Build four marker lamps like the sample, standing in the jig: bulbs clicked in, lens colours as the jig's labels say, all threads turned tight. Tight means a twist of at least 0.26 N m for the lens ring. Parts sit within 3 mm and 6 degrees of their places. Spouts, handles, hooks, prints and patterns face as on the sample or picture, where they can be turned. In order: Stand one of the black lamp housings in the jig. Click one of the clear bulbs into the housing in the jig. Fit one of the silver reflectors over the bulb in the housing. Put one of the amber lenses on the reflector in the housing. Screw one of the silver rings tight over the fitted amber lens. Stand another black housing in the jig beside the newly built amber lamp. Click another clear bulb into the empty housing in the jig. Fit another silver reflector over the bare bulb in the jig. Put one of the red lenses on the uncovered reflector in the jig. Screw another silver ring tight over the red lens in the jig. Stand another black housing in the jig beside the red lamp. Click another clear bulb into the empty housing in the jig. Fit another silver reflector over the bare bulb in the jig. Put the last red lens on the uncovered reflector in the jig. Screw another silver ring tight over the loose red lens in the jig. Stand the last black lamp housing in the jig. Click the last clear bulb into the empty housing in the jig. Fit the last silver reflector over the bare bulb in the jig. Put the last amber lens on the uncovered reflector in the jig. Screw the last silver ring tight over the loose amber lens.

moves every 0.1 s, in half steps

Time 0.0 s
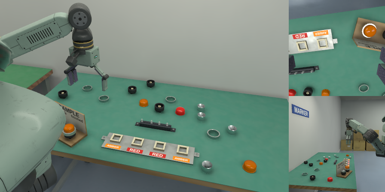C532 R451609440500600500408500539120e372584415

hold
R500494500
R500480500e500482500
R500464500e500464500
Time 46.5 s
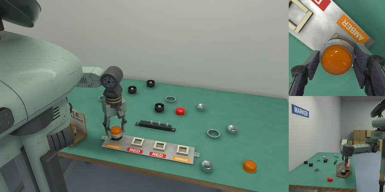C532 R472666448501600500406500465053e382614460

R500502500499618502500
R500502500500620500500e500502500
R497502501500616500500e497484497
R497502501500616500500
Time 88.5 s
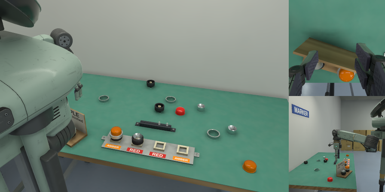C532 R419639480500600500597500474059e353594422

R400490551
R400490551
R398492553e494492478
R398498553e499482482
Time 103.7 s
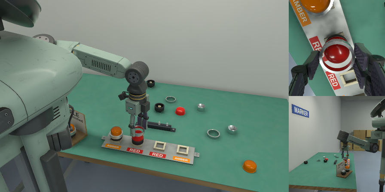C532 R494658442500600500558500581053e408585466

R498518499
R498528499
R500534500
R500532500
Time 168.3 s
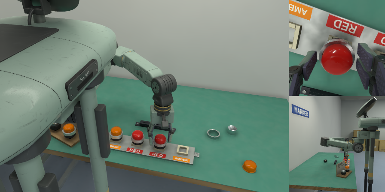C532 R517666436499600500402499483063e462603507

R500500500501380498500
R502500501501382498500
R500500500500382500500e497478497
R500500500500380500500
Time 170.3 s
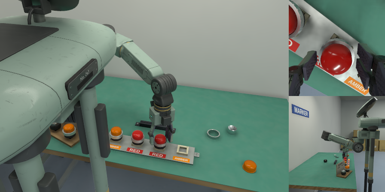C532 R517666436500600500593500537063e460586503

R500500500500500500480
hold
R500502500500508500500
R500502500500546500500
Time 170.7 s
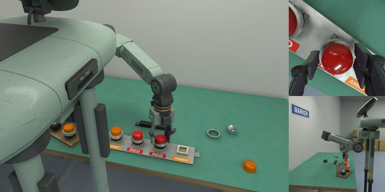C532 R517666436500600500595500532054e460586503

R500502500500586500500
R500502500500608500500
R500502500500616500500e502536512
R500502500500616500500
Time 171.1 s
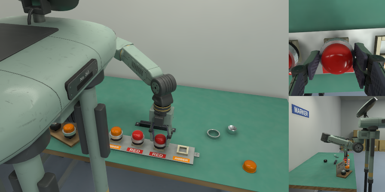C532 R517666436500600500591500459053e460592504

R500502500500616500500
R502502501500616500500
R502502501500616500500e503536508
R502502501500616500500
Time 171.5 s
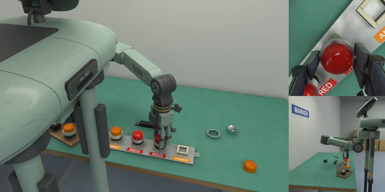C532 R517666436500600500533501406053e461598506

R502502501500616500500
R502502501500614500500
R500502500500614500500
R501502498500616500500e505530504
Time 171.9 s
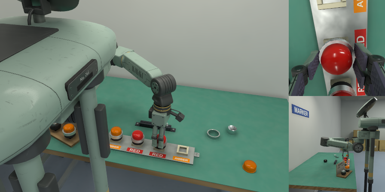C532 R517666436500600500456500410053e461603507

R501502498500614500500
R501502498499618502500
R500502500499618502500
R500502500500616500500
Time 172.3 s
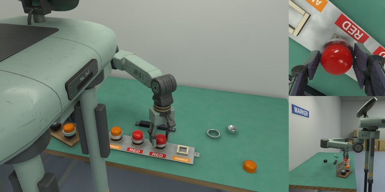C532 R517666436500600500404500472053e462608507

R500502500500614500500
R501502498500614500500e504526502
R501502498499616502500
R500502500499614502500
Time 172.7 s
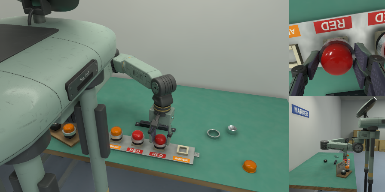C532 R517667436500600500413500549053e463613507

R500502500500614500500
R500502500500616500500
R500502500500614500500
R500502500500614500500e503524499
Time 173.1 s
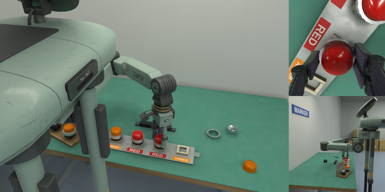C532 R517667436500600500476500597053e463616507

R500502500500614500500
R500502500500614500500e498484499
R500502500500612500500
R500502500500598500500
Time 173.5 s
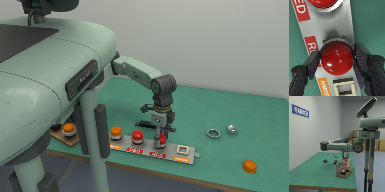C532 R517667436500600500552500586053e463616507

R500502500500578500500
R500502500500544500500
R500502500500518500500
hold
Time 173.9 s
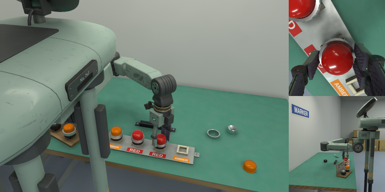C532 R517667436500600500573500568053e463617507

hold
R500500500500500500510
R499500502500492500500
R499500502500460500500
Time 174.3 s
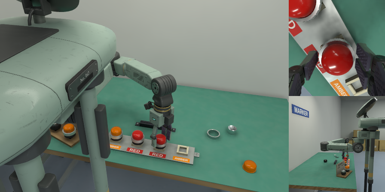C532 R517667436500600500570500571063e463617507

R500498500500424500500
R500498500500404500500
R500500500500400500500
R500500500500398500500
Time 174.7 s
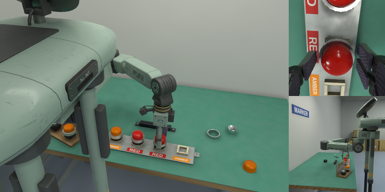C532 R517667436500600500512500599063e463613507

R500500500500400500500
R500500500500400500500
R500500500500400500500
R500500500501400498500
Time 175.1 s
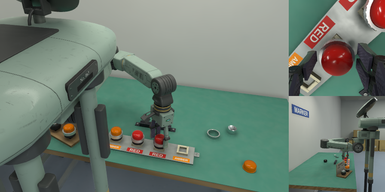C532 R517667436500600500444500583063e462609507

R500500500501406498500e499484497
R500500500500440500500
hold
hold
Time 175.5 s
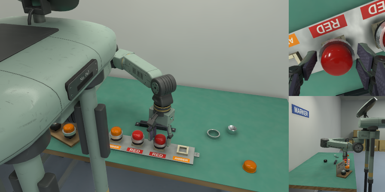C532 R517667436500600500419500558063e462607507

hold
R500502500500500500481
R500502500500506500500
R500502500500536500500
R500500500500570500500
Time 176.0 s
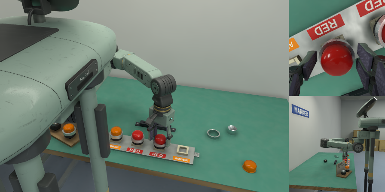C532 R517667436500600500429500571062e462607507

R500500500500588500500
R500500500500592500500
R500500500500594500500
R500502500500592500500
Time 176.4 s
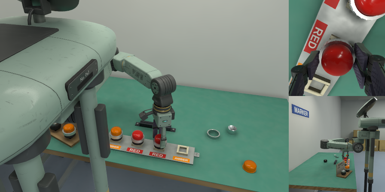C532 R517667436500600500486500599053e462611507

R500502500500592500500
R500502500500592500500e505518498
R500500500500586500500
R502500501500574500500
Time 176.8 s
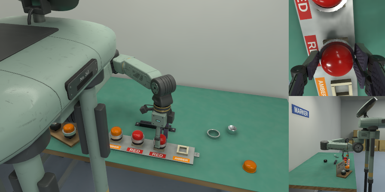C532 R517667436500600500544500590054e463614507

R500500500500548500500
R500500500500522500500
hold
hold
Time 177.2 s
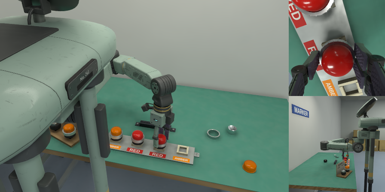C532 R517667436500600500556500583053e463614507

R500500500500504500514
hold
hold
hold
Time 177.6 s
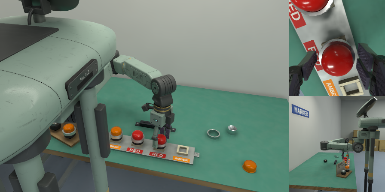C532 R517667436500600500557500582067e463614507

hold
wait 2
R500496500
R500486500
R500460500
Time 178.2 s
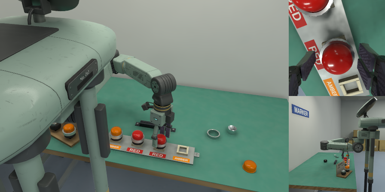C532 R517665436500600500557500582067e463614507

R502436505500494500500
R503442529500464500500
R505466561500432500500
R505488582500414500500
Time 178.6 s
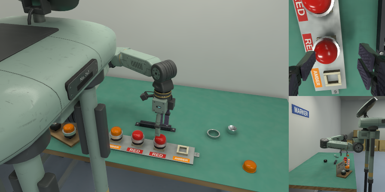C532 R518655444500600500529500596067e458608508

R505500591500408500500
R505508591500408500500e434500507
R505508591500408500500
R505508591500408500500
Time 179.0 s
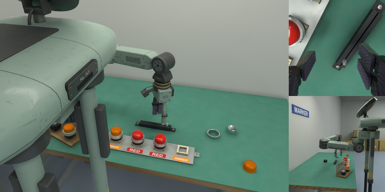C532 R519656462500600499465501594067e444607510

R505508591502408501500
R506508589502410501500
R505508591502408501500
R505508591503408499500
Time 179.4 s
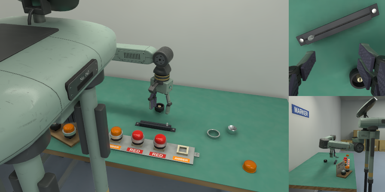C532 R520658481499600499415500553067e435605510

R505510591503406499500
R506510589501410498500
R505512587500414500500
R504518569500436500500
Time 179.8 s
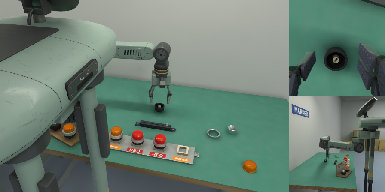C532 R521660499500600499400500493067e431604509

R503522549502460501500
R501516524503484499500
R501506509
hold
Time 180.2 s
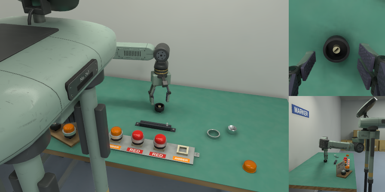C532 R521663504500600500402500482067e431605509

hold
R501522498
R501540498
R501544498
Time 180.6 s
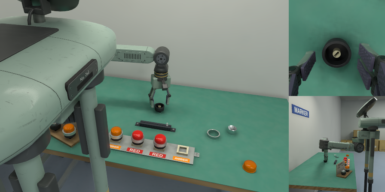C532 R521668504500600500402500482067e431607510

R500534500
R500518500
hold
hold
R500500500500500500472
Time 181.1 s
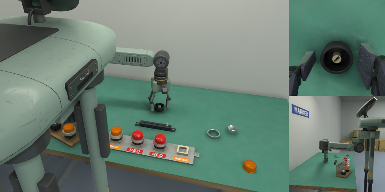C532 R521672504500600500402500482067e431609510

hold
hold
hold
hold
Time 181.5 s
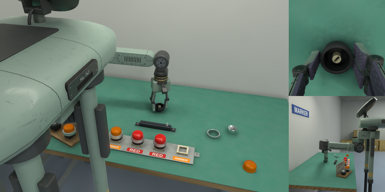C532 R521672504500600500402500482048e431609510

hold
hold
hold
R500496500
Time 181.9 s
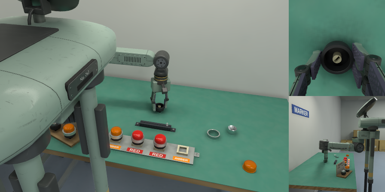C532 R521672504500600500402500482047e431609510

R500478500
R502458496500496500500e503486499
R507444477500474500500
R513442449500450500500
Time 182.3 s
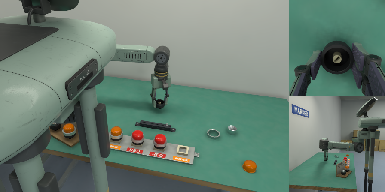C532 R521664502500600500403500475047e431606510

R521458420500434500500
R524478402499428502500
R528494392497426501500
R529498391500424500500
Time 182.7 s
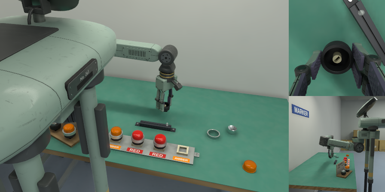C532 R526659483500600501426500433047e440599509

R528498392500424500500
R528496392498424499500
R526498392498424499500
R527498390498424499500
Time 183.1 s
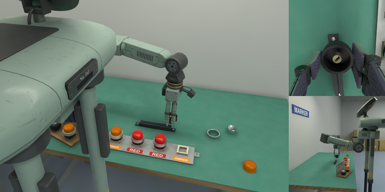C532 R532658461500600501471500404047e454592506

R528498392500424500500
R528500392500424500500e586488471
R527510394498424499500e588510472
R523522408498432499500e580512471
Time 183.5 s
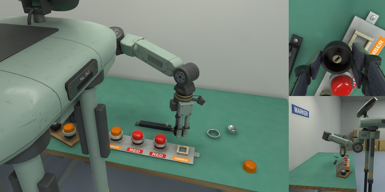C532 R537659439499600501523501403047e472588500

R516534435498450499500e558508476
R509540463500470500500
R504528486
R501512498500496500500
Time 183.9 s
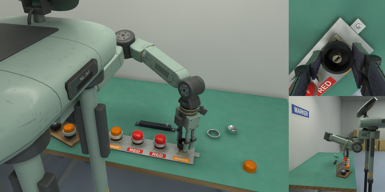C532 R540666430499600500546501411047e481590496

hold
hold
hold
hold
R500508500
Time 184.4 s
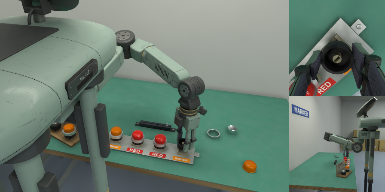C532 R540666430499600500547501411047e481590496

R498518499
R498522499498502499500
R500518500
R500510500
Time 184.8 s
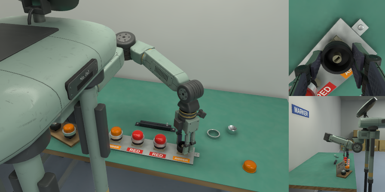C532 R540670430499600500546500411047e481592497

hold
hold
R500500500500500500514
hold
